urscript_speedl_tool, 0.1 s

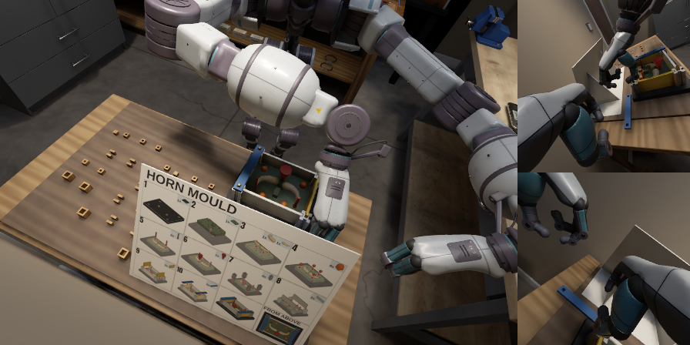R 214 569 234, -2 100 -10, -22 -10 -97, 19, tips 24 31 134, 25 86 136, 9 54 92. L 370 539 147, -13 99 0, 99 13 10, 8, tips 24 -38 133, 26 -79 135, 9 -54 93. Base. Camera 1494, 11 82 56, 99 -13 0

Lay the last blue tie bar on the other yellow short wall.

speedl(in_tool([0.085, 0.034, 0.170, 0.00, -0.08, 0.63]), a=5) # right
rq_move(214) # right
set_thumb([0.000, 0.000, 0.000]) # right
set_index([0.000, 0.000, 0.000]) # right
set_middle([0.000, 0.000, 0.000]) # right
speedl(in_tool([0.000, 0.000, 0.000, 0.00, 0.00, 0.00]), a=5) # left
rq_move(237) # left
set_thumb([0.000, 0.000, 0.000]) # left
set_index([0.000, 0.000, 0.000]) # left
set_middle([0.000, 0.000, 0.000]) # left
set_base([0.000, 0.000, 0.00])
